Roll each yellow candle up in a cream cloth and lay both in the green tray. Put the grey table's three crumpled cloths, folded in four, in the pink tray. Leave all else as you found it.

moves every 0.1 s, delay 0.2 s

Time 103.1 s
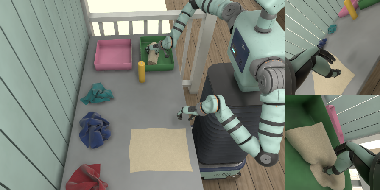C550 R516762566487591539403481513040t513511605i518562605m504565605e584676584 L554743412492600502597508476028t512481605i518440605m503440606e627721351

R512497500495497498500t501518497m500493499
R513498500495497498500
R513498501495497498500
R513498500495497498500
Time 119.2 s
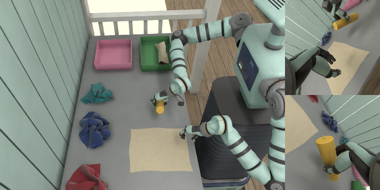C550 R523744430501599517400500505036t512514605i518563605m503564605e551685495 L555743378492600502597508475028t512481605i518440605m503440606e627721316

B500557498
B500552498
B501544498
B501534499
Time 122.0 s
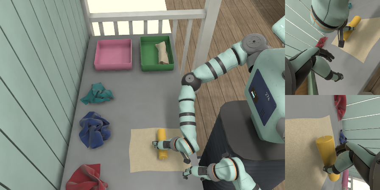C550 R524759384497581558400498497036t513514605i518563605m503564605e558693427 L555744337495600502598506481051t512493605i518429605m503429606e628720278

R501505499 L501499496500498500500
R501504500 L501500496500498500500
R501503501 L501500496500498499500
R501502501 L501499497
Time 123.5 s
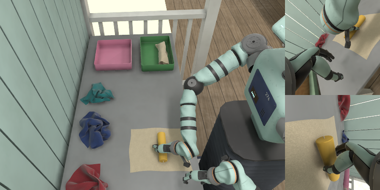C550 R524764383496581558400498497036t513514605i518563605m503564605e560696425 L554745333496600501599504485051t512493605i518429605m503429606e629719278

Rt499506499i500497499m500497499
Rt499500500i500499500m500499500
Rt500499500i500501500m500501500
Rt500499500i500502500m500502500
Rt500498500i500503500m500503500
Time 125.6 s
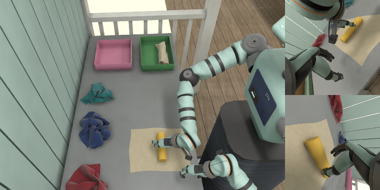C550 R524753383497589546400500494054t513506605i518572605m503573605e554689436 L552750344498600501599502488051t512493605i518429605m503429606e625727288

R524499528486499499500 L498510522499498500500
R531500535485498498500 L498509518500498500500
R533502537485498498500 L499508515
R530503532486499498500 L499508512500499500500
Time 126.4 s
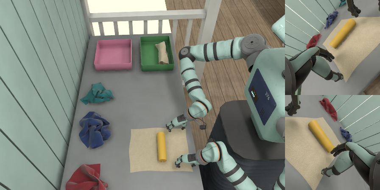C550 R544755405498600507401499488054t513506605i518572605m503573605e559691476 L550760358499600499600501492051t512493605i518429605m503429606e621733301

R509517508496499500500 L499507504
R506515505497500500500 L500505503
R504510502498500500500 L501503502
R502505501
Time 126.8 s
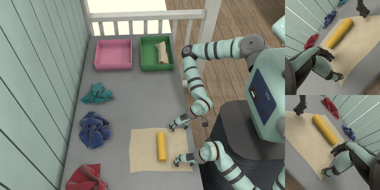C550 R548762408499600501401499487054t513506605i518572605m503573605e564694481 L549763360499600500600501492051t512493605i518429605m503429606e619733302

R501501500499500500500 L501500499
hold
hold
hold
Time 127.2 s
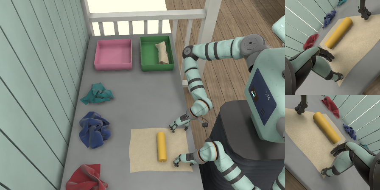C550 R548764408499600500401499487054t513506605i518572605m503573605e564695481 L549764360499600500600501492051t512493605i518429605m503429606e620733302

hold
hold
hold
R500499499 L501499499
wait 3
R500499500 L499499500
R498500500 L498500500
R497502500 L497501499
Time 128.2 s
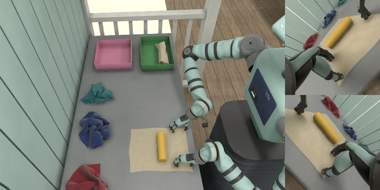C550 R548764408499600500401499487054t513506605i518572605m503573605e564695481 L549764360499600500600501492051t512493605i518429605m503429606e620733301

R497503500 L497502499501500500500
R499503500 L499503500
R500502500 L501503500
R501502500 L501502500
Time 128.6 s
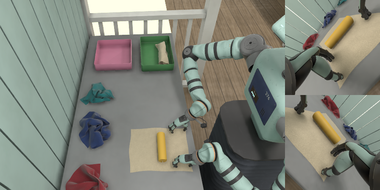C550 R547766408499600500401499487054t513506605i518572605m503573605e564695481 L548765360499600500600501492051t512493605i518429605m503429606e619733301

R501501500 L501501500
Lm500499500
hold
hold
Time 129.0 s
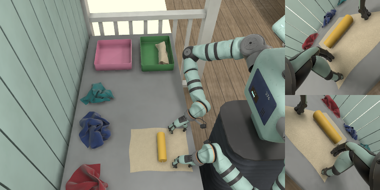C550 R546767408499600500401499487054t513506605i518572605m503573605e564696480 L548767360499600501600501492051t512493605i518429605m503429605e619733301

Rt500506500i500494500m500494500 Lt500495500i500505500m500506500
Rt500511500i500489500m500489500 Lt500490500i500511500m500511500
Rt500512500i500488500m500488500 Lt500489500i500512500m500512500
Rt500511500i500488500m500488500 Lt500489500i500512500m500512500
Rt500511500i500489500m500488500 Lt501489500i500506500m500511500
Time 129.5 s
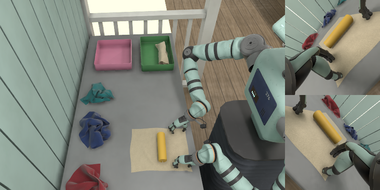C550 R547766408499600500401499487038t512512605i518562605m503564605e564696480 L548767360499600501600501492036t512487605i518438606m503437606e619733301

Rt500511500i500495500m500495500 Lt501489500i500506500m500506500
Rt500508500i500498500m500497500 Lt501499499i500502499m500501499
Rt502516496i499488497m501493498 Lt502484495i500513496m500506497
Rt504529487i498478491m501487495 Lt503470487i499522491m500512495
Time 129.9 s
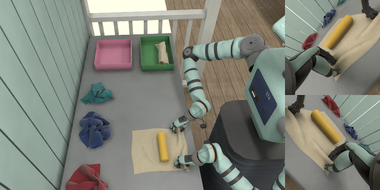C550 R547766408499600500401499487019t512522605i518554605m503554606e564696480 L548767360499600501600501492019t513478605i518446605m503446605e619733301

Rt504531484i498476489m501486494 Lt505464481i499525488m501514494
Rt502518491i498486494m500492497 Lt503475486i499517491m501510496
Rt502509497i497491497m500497500 Lt503479489i499516493m500504499
Rt502504499i499493498m500498501 Lt502484493i499513495m500502501
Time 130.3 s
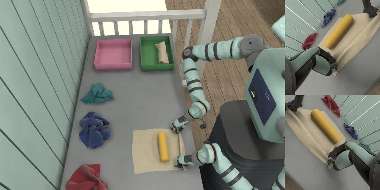C550 R546767408499600500401499487000t512536601i518544603m504545602e564696480 L547767360499600501600501492000t513466601i517455603m504457601e619733301

Rt502502500i500494499 Lt501489496i500510497m500501501
Rt502500500i499495499 Lt502492498i502508498m500500501
Rt501500500i499497499m500499500 Lt502495499i503506499m500500501
Rt501499501 Lt500497500i500504499m500500501
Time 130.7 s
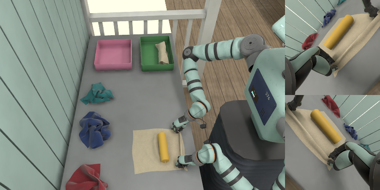C550 R546767408499600500401499487000t512533602i518543605m504544604e564696480 L548767360499600501600501492000t513467602i517456604m504457603e619733301

Rt501499501i500499500m499500501 Lt500499500i500503500m500499501
Rt501498501 Lt499500500i500502500
Rm500501501
Lt500500501i500501500
R501500500 Lt500501501m500500501
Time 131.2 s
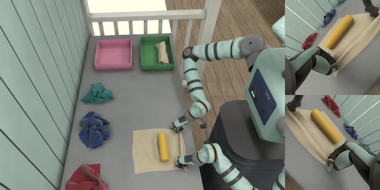C550 R546767408499600500401499487000t512531604i518543605m504544605e564696480 L547767360499600501600501492000t513469604i518457605m504456604e619733301

hold
Ri500501500
hold
hold
Rt500498501
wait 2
R501498500 L501497500
R501495500e496495499 L501495500
R500491500i500499500e496493500 L500492500
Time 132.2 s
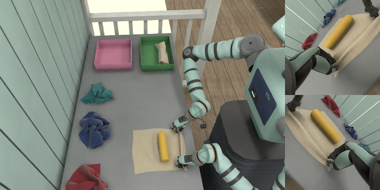C550 R546767408499600500401499487001t512530604i518544605m504544605e564696480 L548767360499600501600501492000t513469604i518456605m504456605e619733301

R500488500 L500489500500500499500
R500487500t501500500 L500487500
R500488500501500499500m500499500 L500487500
R498487500501500497500 L498487500499500498500
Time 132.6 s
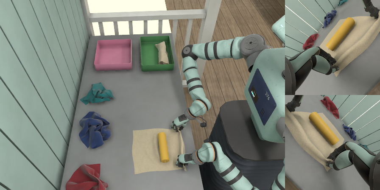C550 R546762408499600500401499487002t512529604i518543605m504545605e563693481 L547762360500600501600500492001t513470604i518457605m504455605e618733302

R496486500500500496500 L496487500499500497500
R494485499500500496500 L495486500499500496500
R493486499501499495500t500501500 L493486499499500495500
R491488499501500494500 L491487500500500495500e483499509
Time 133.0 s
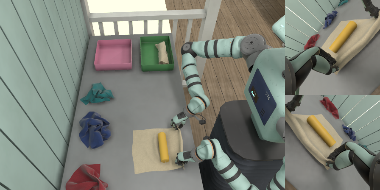C550 R544757408505600500401505487002t513529604i518543605m504544605e561688482 L546757360504600500600496492001t513470604i518457605m504455605e615734305

R489490500501500494500 L490489500500500494500
R486491499501500493500 L488491499499500493500
R484493499501500492500e492484495 L486493499499500492500
R482494499501500492500 L483494500499500492500
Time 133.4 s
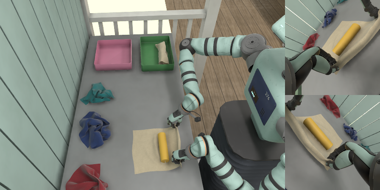C550 R540753407513599502402513487001t513529604i518543605m504544605e559684481 L542753359513599499599487492001t513470604i518457605m504455605e610734309

R481495499501500492500 L481495500499500492500
R481497500501500492500 L482497499499500492500
R481498499501500492500 L482498499499500492500
R482500499501500492500 L482499500499500492500
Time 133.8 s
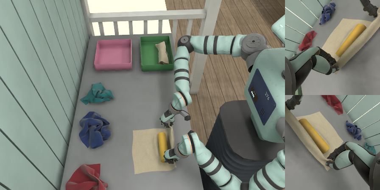C550 R531751407527596504405527487001t513530604i518543605m504544605e555677478 L533751359527596498596473492001t513470604i518457605m504455605e598731317

R481500499501500492500 L482501500500500492500e474486501
R481501499501500492500 L482502500500500492500e472482494
R483502499501500492500 L482502499499500493500
R485503499501500493500 L484502499499500493500
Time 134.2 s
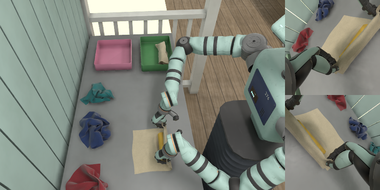C550 R522752407540592506409540488001t513530604i518543605m504544605e553677472 L525752359540592497591460492001t513470604i518457605m504455605e586725318

R486503500501500494500 L487503499499500493500
R488504500501500494500 L489504500499500494500
R489506500501500494500 L490505500500500495500
R491507500501500495500 L491506500500500495500
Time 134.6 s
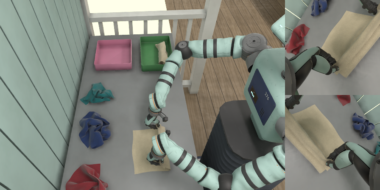C550 R516754406550586507414551489001t513530604i518543605m504544605e552679466 L518754359550586496586449493001t513470604i518457605m504455605e578720321

R493507499500500496500 L492507499500500495500e486487502
R494507499500500497500 L495507499500500497500e488489498
R496507500 L497507499500500499500e493492498
R498507500500500500500 L498506499500500500500e496496500
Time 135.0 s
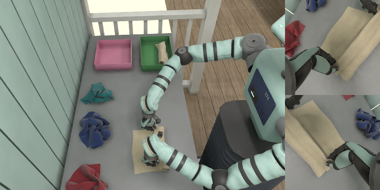C550 R512757406556582507418557489001t513530604i518543605m504544605e551681461 L515757358557582496582443493001t513470604i518457605m504455605e574716323

R499506500 L499506500
R500505500 L501505500500500500500
R500503499 L501503500
hold
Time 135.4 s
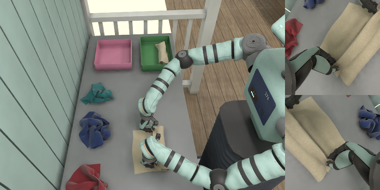C550 R511761406557582508419557489001t513530604i518543605m504544605e552684458 L514761358557582495582443493001t513470604i518457605m504455605e572714322

hold
R501499501
hold
hold
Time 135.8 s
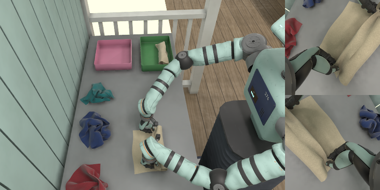C550 R511762406557582508419557489001t513530604i518543605m504544605e552685457 L514762358557582495582442493001t513470604i518457605m504455605e572714322

hold
hold
R501497500 L501497500
R501495500t500497500i500504501m500504500 L501496500t500503500i500495501m499496500
Rt500493500i500512501m500511500 L501496500t500508500i500488501m499489500
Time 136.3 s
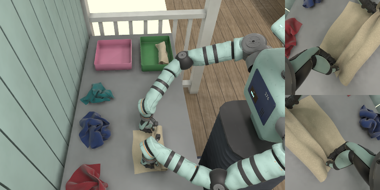C550 R511762406557582508419557489001t513530604i518543605m504544605e552685457 L514762358557582495582442493001t513470604i518457605m504455605e572714322

Rt500490500i500516500m500515500 Lt500510500i500485500m500486500
Lt500508500i500488500m500489500
hold
hold
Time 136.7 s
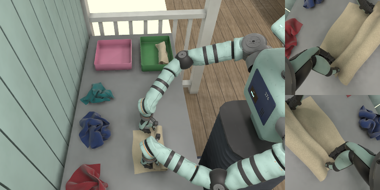C550 R511761406557582508419557489021t513522605i518555605m504556605e552684457 L513761358557582496582443493020t513478604i518445605m503444605e572714322

hold
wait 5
R499497501 L499497501500500501500
R496495501500500502500 L496496501500500502500
R494492501500500503500 L495493501500500502500
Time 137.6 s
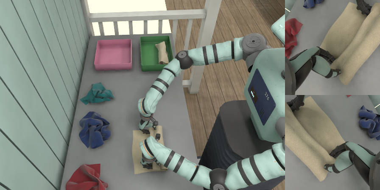C550 R511761406557582508419557489027t513519604i518560605m504559605e552684457 L513761358557582495582443493027t513480604i518441606m503440605e572714322

R494489500500500504500 L495491501501500503500
R496487499499500505500 L496490500501500504500
R499485498499500505500 L498489498500500504500
R502482497499501508500 L500487497500500505500
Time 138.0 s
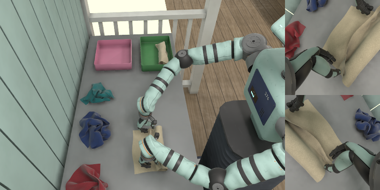C550 R507758406552585507416553489028t513519604i518560605m504560605e551682459 L510759359554584496584446493027t513480604i518441606m503440605e571713322

R506479495499502512500 L501486497501500506500
R510476494499502514500 L504483495501500508500
R514478493499502515500 L508481493501500511500
R516485491498501515500 L512480491501500513500
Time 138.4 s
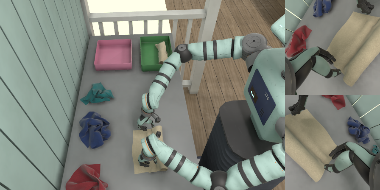C550 R508750404539592505409539490028t513519604i518560605m504560605e551675466 L510754357546589497588454492027t513480604i518441606m503440605e574715318

R516493491498501515500e501496506 L514482491501500512500
R517498491499501515500 L516487490501501511500
R518499490499501515500 L518491490501502510500
R519499490499501515500 L521494490501503509500
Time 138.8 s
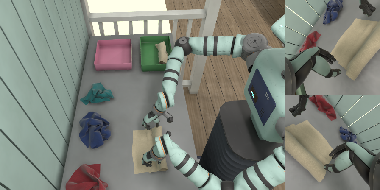C550 R513745401519598502402519491028t513519604i518560605m504560605e551673469 L513747354530595498595470492027t513480604i518441606m503440605e580719311

R520500490499501515500 L524496489502503508500
R521501490499500515500 L529496487502504508500
R522502489499500515500 L532496486501504508500
R523503488499501515500 L535497485501504508500
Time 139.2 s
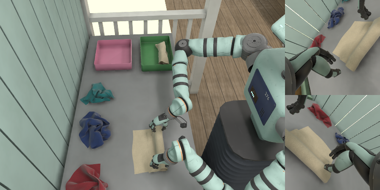C550 R521746396492600500401492492028t513519604i518560605m504560605e552679468 L523744349514599499598486487027t513480604i518441606m503440605e595725300

R524503488499501516500e506527485 L538498484501504508500
R525505488499501516500 L541498484501504508500
R525506488499501515500e515539486 L542498484502504507500
R521505490499500513500e519539491 L535499486501503506500
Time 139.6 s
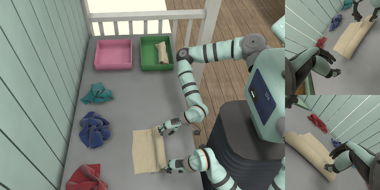C550 R529747391472596498404472493028t513519604i518560605m504560605e554688464 L537743343502600500598498481027t513480604i518441606m503440605e609726291

R516504493500500509500e518532495 L526500490500502504500
R508502498e511517497 L514500496
R502500501500500502500e504505499 L504499499500500500500
R500500501
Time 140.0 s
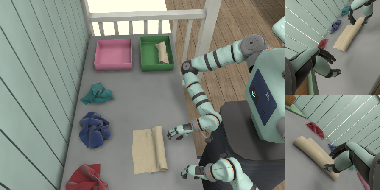C550 R539749386454589497412454494028t513519604i518560605m504560605e562705460 L553743337492600502597509476027t513480604i518441606m503440605e631723282

R501499500500500500500
hold
R501499501
R501499501
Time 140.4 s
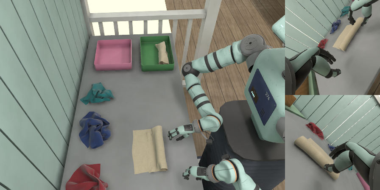C550 R538749386453588497412453494028t513519604i518560605m504560605e562705460 L553743336492600502597508476027t513480604i518441606m503440605e631723282

Rt503501500i500504501m500501500
Rt523511498i501516500m500511503
Rt539529488i503540492m499534502
Rt539545474i504548483m500550493 L501499501
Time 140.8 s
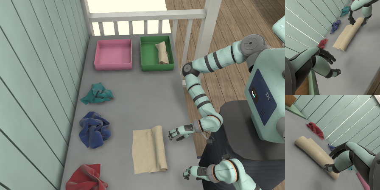C550 R539749386453588497412453494029t515520605i518562606m504560605e563705460 L553743336492600502597508476027t513480604i518441606m503440605e631723282

Rt518552464i503540478m500551482
Rt497542468i502522484
Rt488526480i501509491
Rt490511493i500504495m500506494
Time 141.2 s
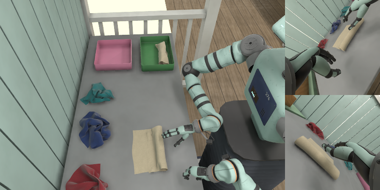C550 R538749386453588497412453494036t560561582i522610592m503610601e563705460 L553743336492600502597508476027t513480604i518441606m503440605e631723282

Rt494504499m500505495
Rt496502500m500504495
hold
Rm500502497
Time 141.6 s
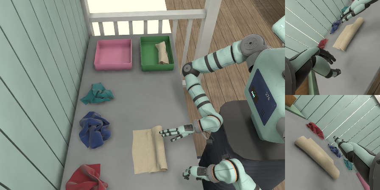C550 R538749386453588497412453494025t548587563i522620581m503628587e563705460 L553743337492600502597508476027t513480604i518441606m503440605e631723282

Rt501500500m500502497
Rm500502497
R501501500e509513504 L501500501
R501508500e532545512 L501507501e500508500
R501516501500500500500t499500500e551569513 L501516501e500517500
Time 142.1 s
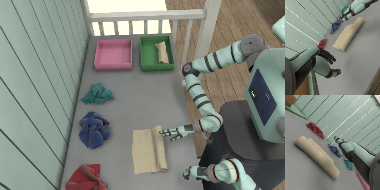C550 R538749386453588497412453494024t548587562i522620581m503627588e564707461 L553743337492600502597508476027t513480604i518441606m503440605e631723282

R501522502500500500500e558573506 L501522501e501522501
R501525502e561566498 L500524501500500500500e502523502
R501522501e552553493 L500521500e501522502
R501518501e545544489 L501517500e500521501
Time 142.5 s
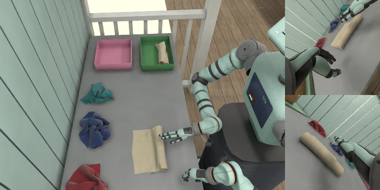C550 R539757386455589497411455494023t547587562i522620581m503627589e582730464 L553750337492600502597508476027t513480604i518441606m503440605e631729282

R500515501e549541483 L501514501e508533519
R500509501e551537476 L500510495497501501500e525558572
R501502502500500502500e545523476 L501503498498500501500e529556618
Re526507486 L502499504501499500500e516529617
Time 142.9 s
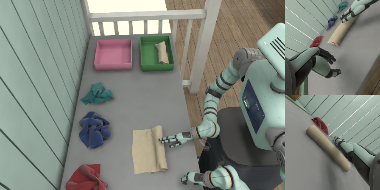C550 R538767386455589497411455494023t547587562i522620581m503627589e610755455 L553760336492600502597508476027t513480604i518441606m503440605e637749296

L502498505e504506561
Le501500514
hold
hold
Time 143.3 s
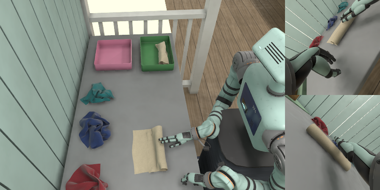C550 R539767387454589497412453494023t547587562i522620581m503627589e616757452 L553760337492600502597509476027t513480604i518441606m503440605e641756326

R502500500
R503502501
R503504501500500501500
R503505500
